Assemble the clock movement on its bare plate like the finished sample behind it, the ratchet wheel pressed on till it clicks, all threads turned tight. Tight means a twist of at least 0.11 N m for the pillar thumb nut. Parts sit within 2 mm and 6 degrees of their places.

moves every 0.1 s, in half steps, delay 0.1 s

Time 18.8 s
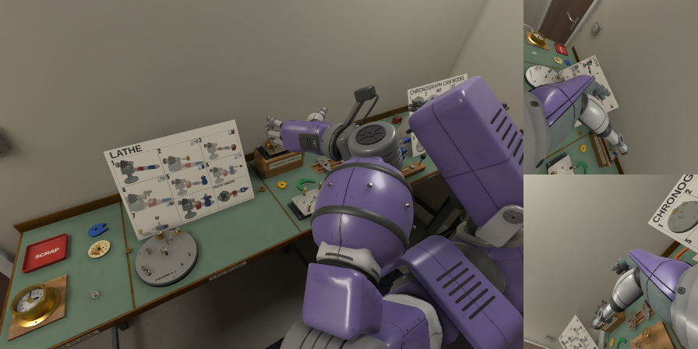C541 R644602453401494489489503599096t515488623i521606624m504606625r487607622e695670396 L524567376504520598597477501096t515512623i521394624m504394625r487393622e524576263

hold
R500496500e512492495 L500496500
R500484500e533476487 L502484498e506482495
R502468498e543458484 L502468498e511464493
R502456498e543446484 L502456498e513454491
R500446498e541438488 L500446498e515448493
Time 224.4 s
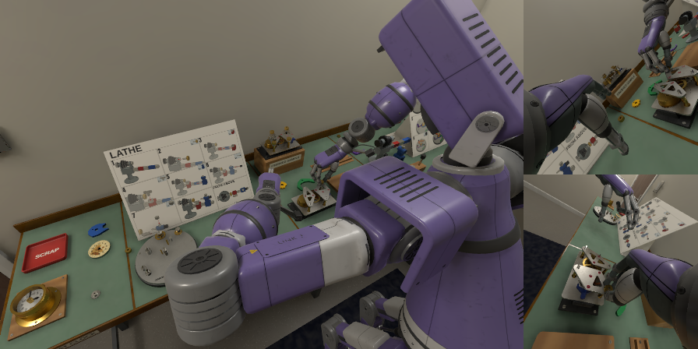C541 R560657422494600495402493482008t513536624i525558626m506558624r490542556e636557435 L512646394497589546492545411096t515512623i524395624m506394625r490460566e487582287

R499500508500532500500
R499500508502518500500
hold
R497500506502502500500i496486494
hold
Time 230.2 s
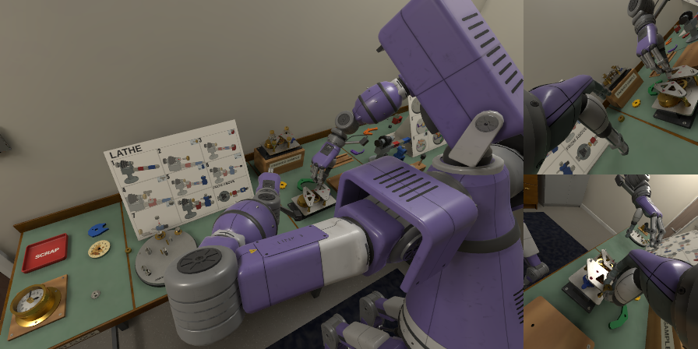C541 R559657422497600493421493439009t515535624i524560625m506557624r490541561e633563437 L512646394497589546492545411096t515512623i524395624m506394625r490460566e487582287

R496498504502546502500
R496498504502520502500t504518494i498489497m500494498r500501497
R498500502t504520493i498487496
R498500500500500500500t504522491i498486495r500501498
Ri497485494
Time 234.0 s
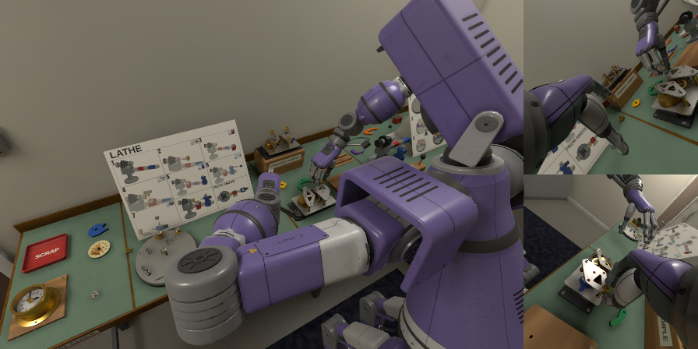C541 R559657422496600494421493439022t515528624i523565626m506565625r490540566e633561436 L512646394497589546492545411096t515512623i524395624m506394625r490460566e487582287

R502500500
R500500500500498500500
hold
hold
Rt500502500i500497500m500497500
Rt500504500i500495500m500495500
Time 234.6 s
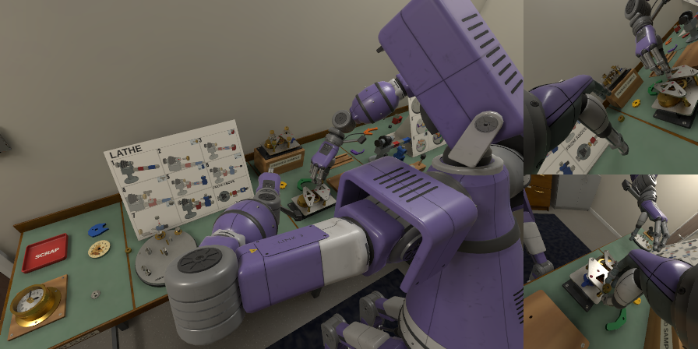C541 R559657422497600494430494429022t515528624i523565626m506565625r490540566e631565437 L512646394497589546492545411096t515512623i524395624m506394625r490460566e487582287

Ri500494500m500495500
Rt499504500i500499500m500495500
R502500500t499504500m500495500
Rm500495500
Rt500499500m500497500
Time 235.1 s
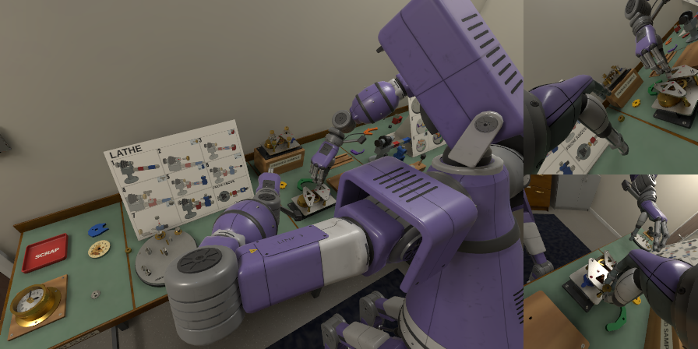C541 R559657422497600494430494429012t515533624i524563626m506558626r490540566e631565437 L512646394497589546492545411096t515512623i524395624m506394625r490460566e487582287

R500500500t501506498i500493498m500497498
Rt502514495i499490497m500494496r500500497
Rt502516495i499489497m500493496
R500500500500504500500t502515495r500500497
R500500500500524500500r500500497e524500504
R500500498500548500500i498490497
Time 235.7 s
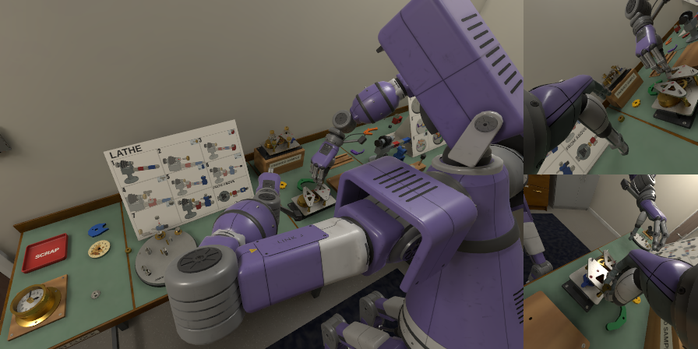C541 R559657422497600494428494431007t514536624i525561626m506554624r490540562e631565437 L512646394497589546492545411096t515512623i524395624m506394625r490460566e487582287

R500500498500558500500t503515495r500500497
R498500500500558500500t505516495i497490497m499495498r500501497
R498500500500536500500t507518493i497489496m499494497
Rt508520492i497487495r500501497
Rt509521491m500498499r500501498
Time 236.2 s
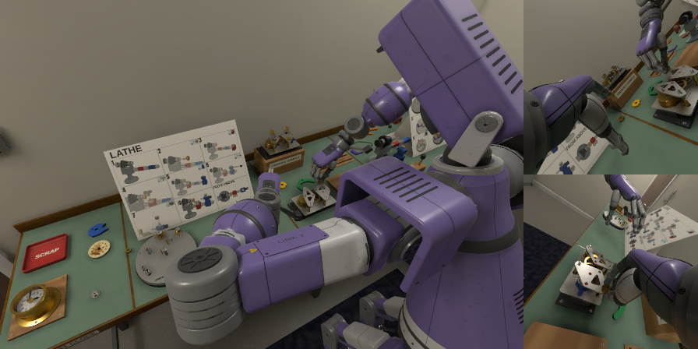C541 R559657423495600495406494467002t511537623i524560626m506550622r490541558e636560436 L512646394497589546492545411096t515512623i524395624m506394625r490460566e487582287

Rt509520492m500497498
R498500498500502500500i497486495r500501499
R498500498500514500500
R500500498500526500500
R500500498500520500500
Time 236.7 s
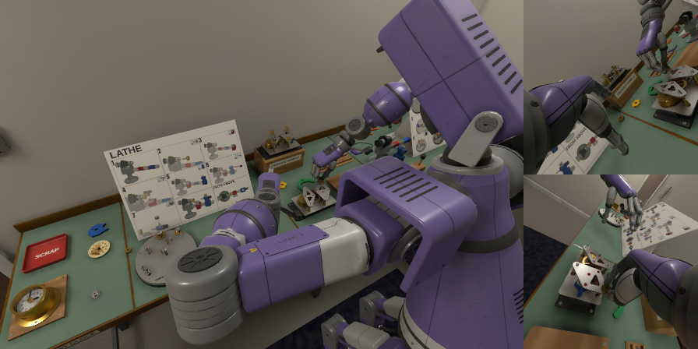C541 R559657423494600496404493474001t511538623i524560626m506548621r490543556e636559436 L512646394497589546492545411096t515512623i524395624m506394625r490460566e487582287

Rt510520492i498484494m500496499
hold
hold
R500500498500500500500
hold
hold
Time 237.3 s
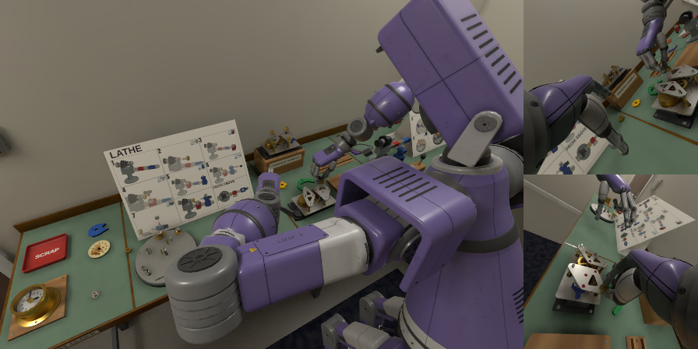C541 R558657424494600496402493481000t513539623i525559625m506548622r490543556e636557435 L512646394497589546492545411096t515512623i524395624m506394625r490460566e487582287

Rt509520492i496484494m499495498
Rt507517494i497486495m499496498
Rt503507498i499494498m500498499
Rt500499500i501500500m501500500
Ri500501500m501501500
Rt501499500i500502500m500502500
Rt501499500i499502500m500503500
Rt501496499i500504499m500506500
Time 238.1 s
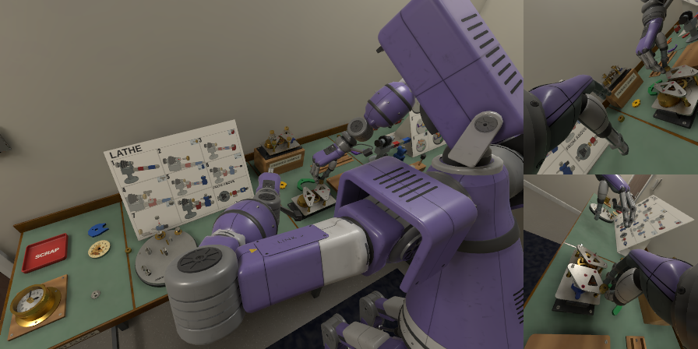C541 R558657424494600496402493481003t512537623i525560626m507549622r490543556e636557435 L512646394497589546492545411096t515512623i524395624m506394625r490460566e487582287

Rt502491500i499506499m500512502r500498505
Rt503490501i499504500m500512503r500499505
Rt503492501i499501500r500500506
Rt501498501m500504501r500499506
Rt500501500i500499500
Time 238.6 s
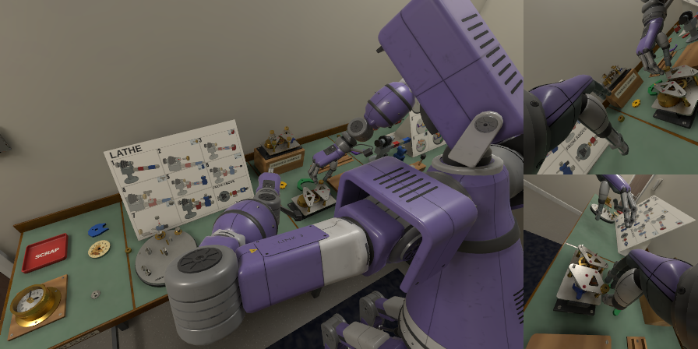C541 R558657423494600496402493481022t515527624i524566625m507563625r490542561e636557435 L512646394497589546492545411096t515512623i524395624m506394625r490460566e487582287

Rm500501500
Rt500502500r500500501
Rr500500501
hold
R500500498500498500500
R501500494500492500500
R499500494500468500500
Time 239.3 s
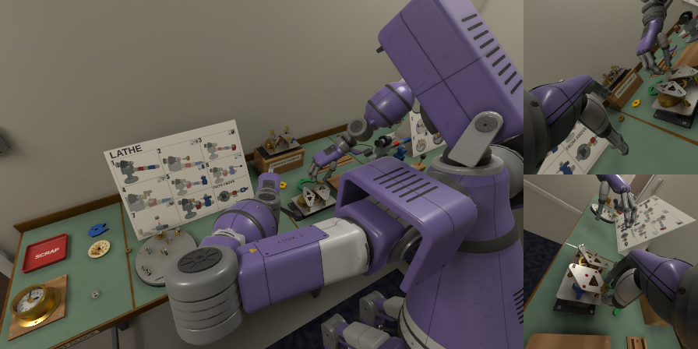C541 R558657423494600496402493480021t515529624i524565625m507564625r490540566e636557435 L512646394497589546492545411096t515512623i524395624m506394625r490460566e487582287

R500500496500442500500
R500500498500426500500
R500500500498426500500e485548515
R500500500498450500500e489542509
R500500500500480498500
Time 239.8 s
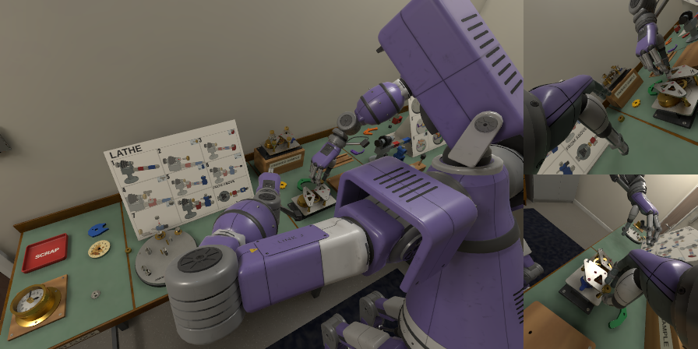C541 R558657422496600494424493435021t515529624i524565625m507564625r490540566e634566438 L512646394497589546492545411096t515512623i524395624m506394625r490460566e487582287

hold
hold
Ri500498500m500499500
Rt500504500i500495500m500495500
Ri500495500
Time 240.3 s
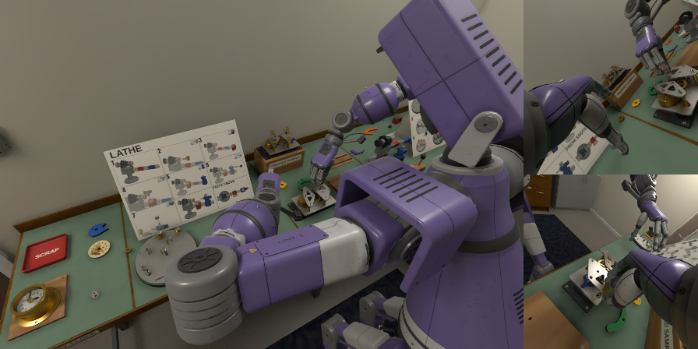C541 R559657422498600493430494429020t515529624i524564625m507564625r490540566e633568438 L512646394497589546492545411096t515512623i524395624m506394625r490460566e487582287

Ri500495500m500495500
Rt500501500i500499500m500495500
Rt500499500m500495500
Rm500495500
Rt500502499i499497499m499499499
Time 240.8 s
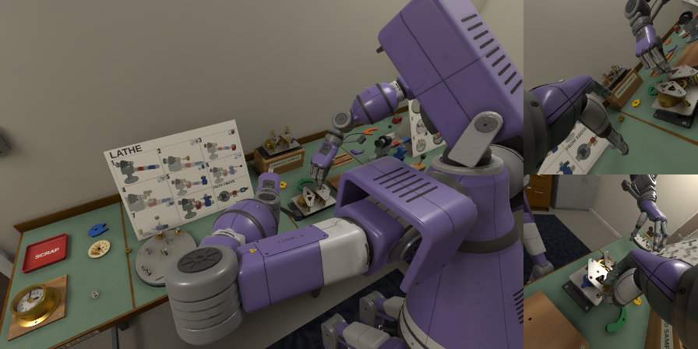C541 R558657422498600493430493429013t515531624i524561626m507556626r490540566e633568438 L512646394497589546492545411096t515512623i524395624m506394625r490460566e487582287

Rt501509498i499494498m499497498r500500498
Rt501512497i499493498m499496497r500500497
R502500500500502500500
R500500500500520500500t501511497i498492498r500500497e520500502
R500500498500544500500t502513496i498490497m500496499r500500497
R500500498500558502500t503515495
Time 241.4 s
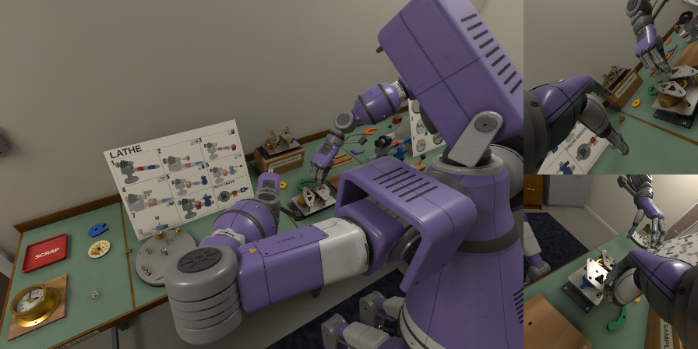C541 R558657422497600493423494436008t514534624i524560626m506553623r490540562e635568438 L512646394497589546492545411096t515512623i524395624m506394625r490460566e487582287

R500500500500560502500r500500497
R500500500500542500500t505516495m500496498
Rt506518494i497489496m500495498r500501497
Rt507520492i497488495m500495497
Rt507522492i497487495r500501498
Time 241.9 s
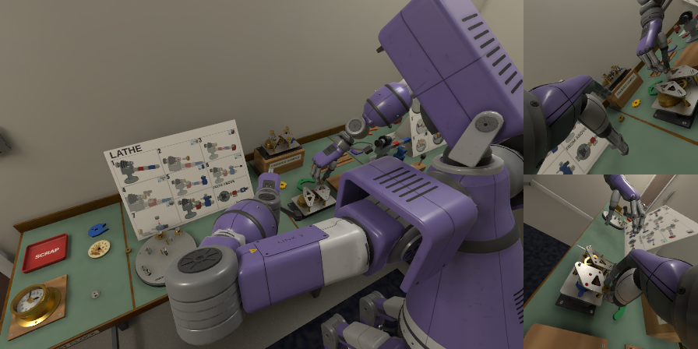C541 R559657422495600495406493467006t512535624i524559626m506551623r490541558e637561436 L512646394497589546492545411096t515512623i524395624m506394625r490460566e487582287

R498500498500500500500r500501498
R498500498500512500500m499498499
R500500498500524500500
R500500498500522500500
Rt510520492i498486494m500499500r500501500
hold
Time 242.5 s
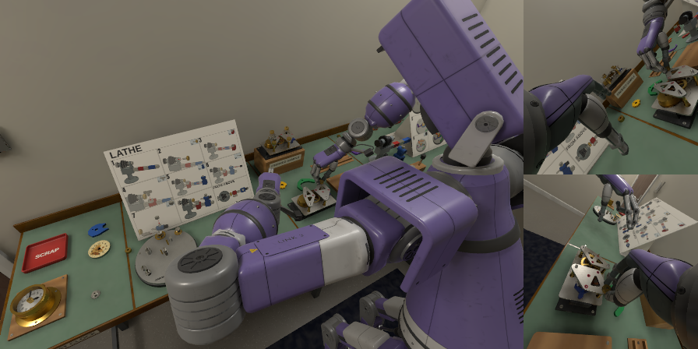C541 R559657422494600496402493480004t511536623i524559626m505550622r490542556e636558435 L512646394497589546492545411096t515512623i524395624m506394625r490460566e487582287

hold
R500500500500500500500
Ri496485494
hold
Rt509519492i496483493m500501500
R500500500500500500500
hold
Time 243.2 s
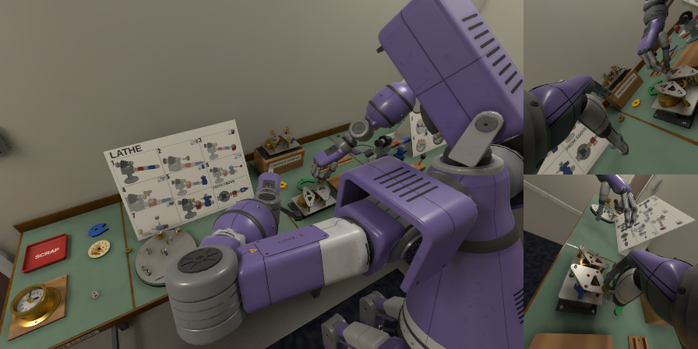C541 R559657423494600496402493481003t513537623i526560625m506550623r490543556e636558435 L512646394497589546492545411096t515512623i524395624m506394625r490460566e487582287

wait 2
Rt510519492
Rt506511496i496490496
Rt500501500i500499500
Rt500499500i500501500m500501500
Rt500499500i501501500m500502500
Rt501498499i500502499m500503500
Rt501498500i500502500m500504501
Rt502494501i499505500m500511502r500499503
Ri498503500m500510502r500499505
Rt502496501i498501500m501508501r500499505
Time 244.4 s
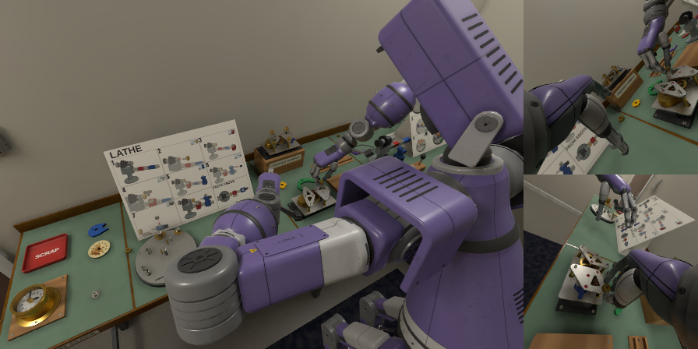C541 R559657423494600496402493481012t513533623i526564625m506556623r490543556e637558435 L512646394497589546492545411096t515512623i524395624m506394625r490460566e487582287

Rm501504501r500499506
Rr500499505
Rr500499504
hold
hold
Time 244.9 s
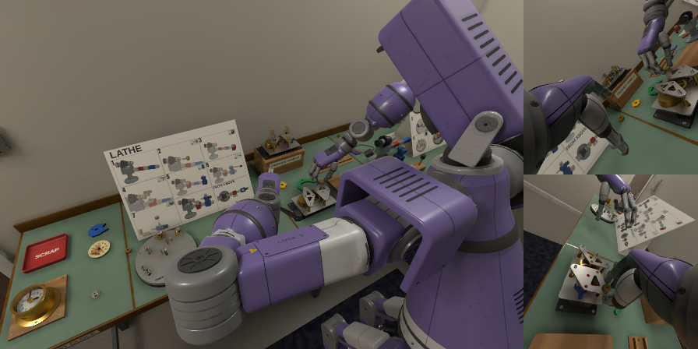C541 R559657423494600496402493481021t515529624i524565625m506564625r490541565e637558435 L512646394497589546492545411096t515512623i524395624m506394625r490460566e487582287

R498500498500496500500
R495500494500488500500
R495500494500462500500
R498500498500438500500
R500500502500428500500
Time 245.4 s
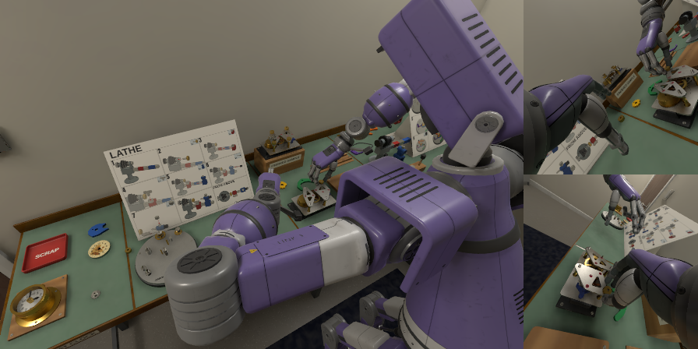C541 R558657421495600495408493462021t515528624i524565625m507564625r490540566e637560436 L512646394497589546492545411096t515512623i524395624m506394625r490460566e487582287

R500500500500430500500
R500500498500456500500
R500500498
R500500500500498498500
R500500500
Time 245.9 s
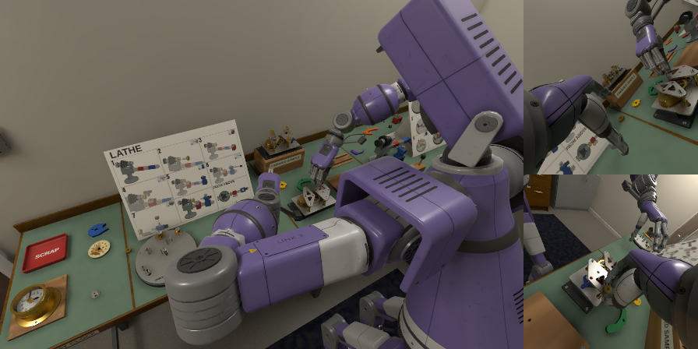C541 R558657422497600493430493429021t515529624i524565625m507564625r490540566e635570439 L512646394497589546492545411096t515512623i524395624m506394625r490460566e487582287

R500500500500500500500
hold
Rt500502500i500497500m500498500
Rt500504500i500495500m500495500
Ri500495500
Rt500504500i500495500m500495500
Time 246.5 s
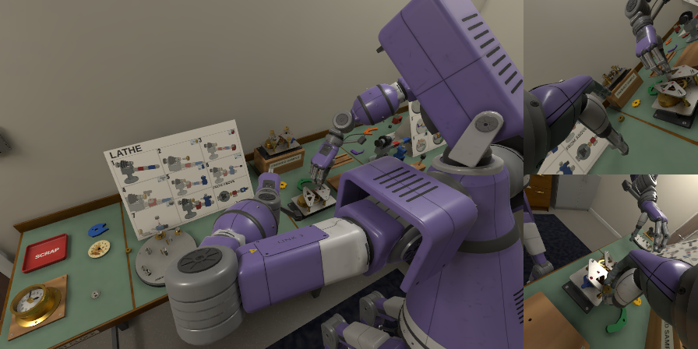C541 R559657422497600493430493429016t515530624i524562626m507561625r490540566e635569439 L512646394497589546492545411096t515512623i524395624m506394625r490460566e487582287

Rt500499500i500494500m500495500
Ri500494500m500495500
Ri499499499m500495500
Rm500495500
Rt501507499i499494499m500498499
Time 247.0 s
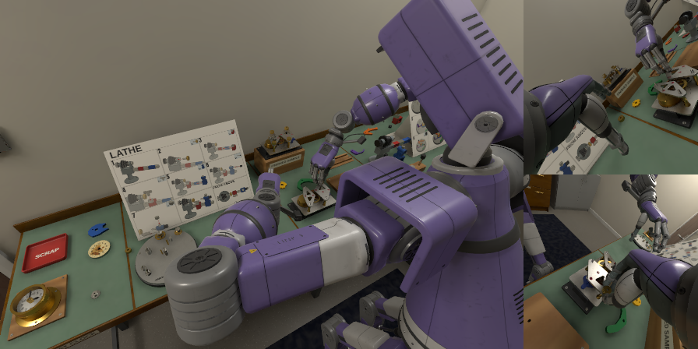C541 R558657421497600493430493429013t515529624i524558626m507555626r490540566e635569439 L512646394497589546492545411096t515512623i524395624m506394625r490460566e487582287

Rt502516495i498489497m499494496r500500498
Rt502524492i497485495m499490494r500500497
Rt503524491i497485494m499490494
R502502500500504500500i497484494r500500497
R502502500500524500500r500500497
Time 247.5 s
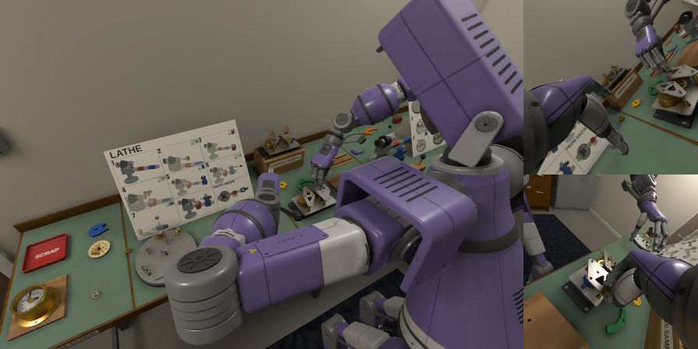C541 R558657422497600493430493429007t514533624i525557626m506552624r490541563e635569439 L512646394497589546492545411096t515512623i524395624m506394625r490460566e487582287

R502502500500548500500i496484493m499493497
R504502500500560500500r500501497
R504500500500556500500
R502500500500536500500t509521493i495484494r500501497
R502500500
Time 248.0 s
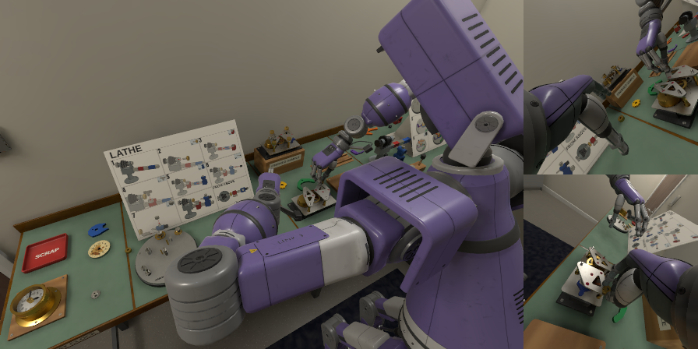C541 R559657422494600495407493464003t510535623i526556626m505551624r490541558e638562437 L512646394497589546492545411096t515512623i524395624m506394625r490460566e487582287

Rt511517495i495486495m500496498r500501498
Rt511519493i494484493m500495497
R500502498500502498500t512520492i493483492r500501499
R500502498500516498500i493482491
R500500500500528500500i493482492
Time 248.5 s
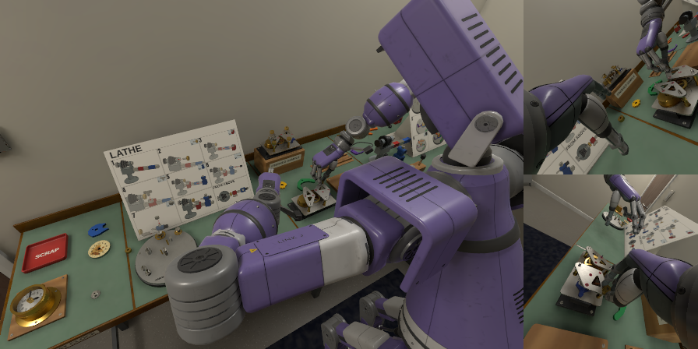C541 R559657422495600495405493468003t511535623i526556626m505550623r490543556e638561436 L512646394497589546492545411096t515512623i524395624m506394625r490460566e487582287

R500500500500522500500
Rt512521492m500496498
Rt512518493i496481492m500498499
Rt512520493m500497499
Rt509516495i496485494
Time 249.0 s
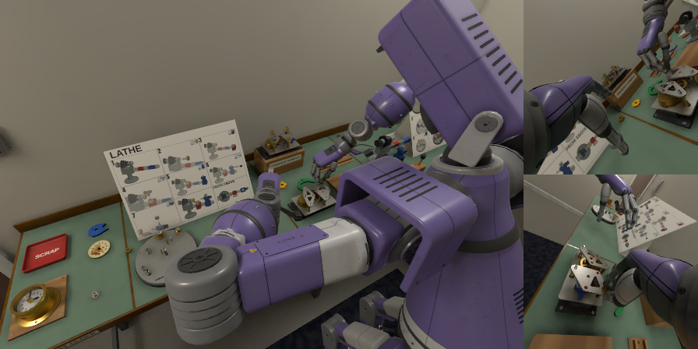C541 R559657422494600496402493480004t513534623i526557626m506550623r490543556e636558435 L512646394497589546492545411096t515512623i524395624m506394625r490460566e487582287

Rt502506499i496495499m500499500
Rt499500500i497501500m500502500
R502502498t499499500i499501500m500503501
Rt500498499i499502499m500504500
Rt501498499i499502499m500504500
